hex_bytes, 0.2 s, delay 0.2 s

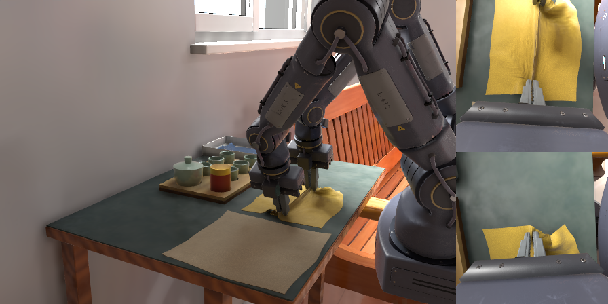R 225 395 1112, 15 95 27, 86 0 -50, 6. L 128 394 944, 21 90 38, 87 0 -49, 2. Base. Camera 411, 0 27 96, 100 0 0

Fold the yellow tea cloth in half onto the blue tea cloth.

80F7FF7CF800800800F2981F8037D7800800800FFF800800800
